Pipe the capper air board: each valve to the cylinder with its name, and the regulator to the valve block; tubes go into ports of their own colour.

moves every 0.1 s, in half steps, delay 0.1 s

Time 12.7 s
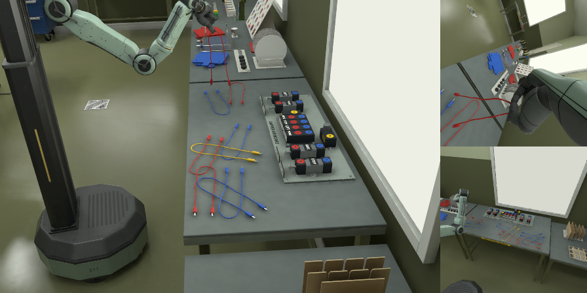C531 R489647762555582515486491599000t522547630i525562631m508554576r486552567e412667721

hold
hold
hold
hold
hold
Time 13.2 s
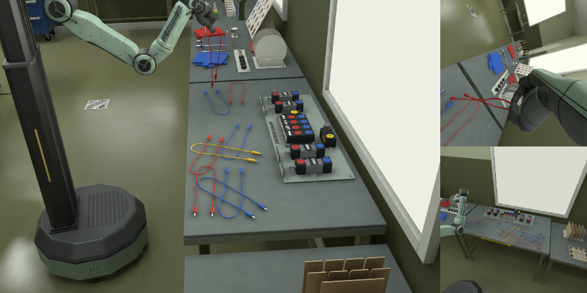C531 R489647762555582515486491599000t522547630i525563631m508554576r486552567e412667721

hold
hold
hold
hold
hold
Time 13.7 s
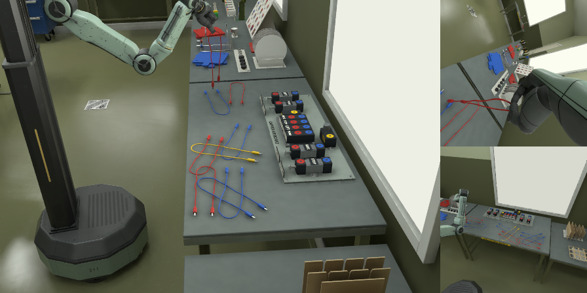C531 R489647762555582515486491599000t522547630i525563631m508554576r486552567e412667721

hold
hold
hold
hold
hold
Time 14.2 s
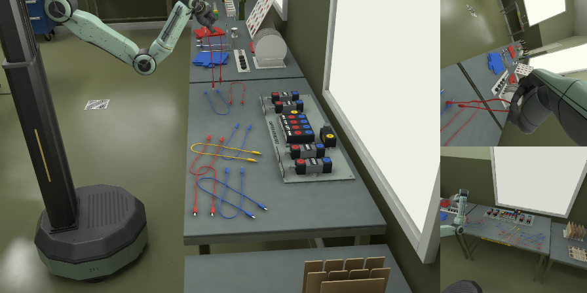C531 R489647762555582515486491599000t522547630i525562631m508554576r486552567e412667721

hold
hold
hold
hold
hold
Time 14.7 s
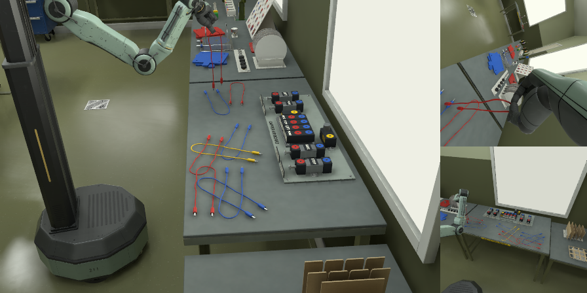C531 R489647762555582515486491599000t522547630i525562631m508554576r486552567e412667721

hold
hold
hold
hold
hold
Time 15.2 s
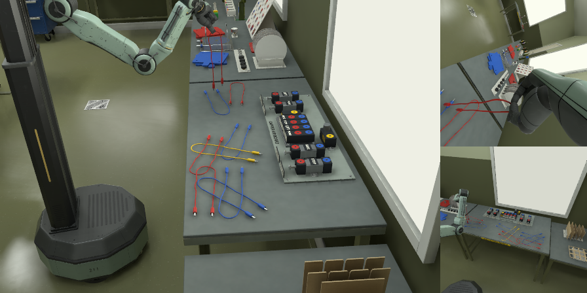C531 R489647762555582515486491599000t522547630i525562631m508554576r486552567e412667721

hold
hold
hold
hold
R513500486500502500500
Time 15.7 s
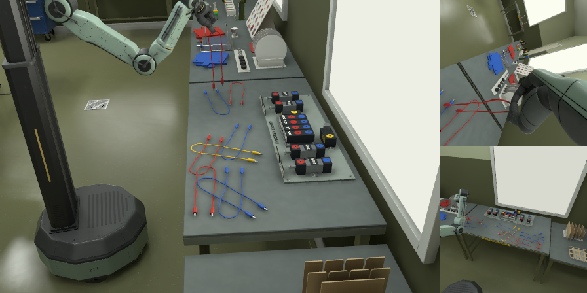C531 R489647762555582515486491599000t522547630i525562631m508554576r486552567e412667721

R530500471498504501500
R551498449496504500500
R567500430496506500500
R573500422496508500500t501507496i501494496
R574500422497508499500t501508496i501493496
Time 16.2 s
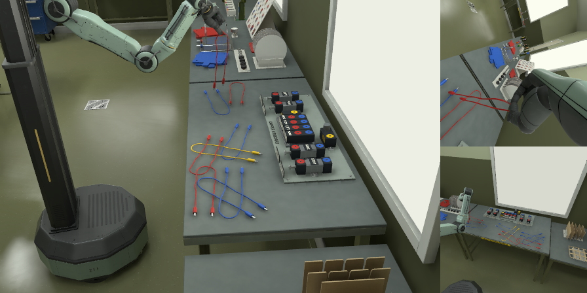C531 R500647751554583511490493599000t522547630i525562631m508554576r486552567e417661716

R573500422497510499500t501509495i502492495
R572502421497512499500t501511494i502491494
R569508420498514501500t502512494i502490494
R566514417501514502500t502513493i502489493
R555524414501516502500
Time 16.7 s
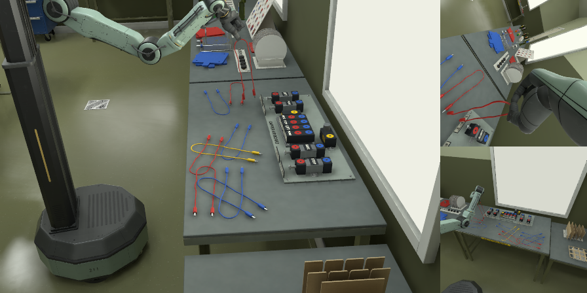C531 R520649729554584504499495600000t522547630i525563631m508554576r486552567e424648705

R539538413501518506500
R511556420502518513500
R486570429504516516500
R471574434504516516500t501511494i502490494
R462574434502518517500t501507496i501493496
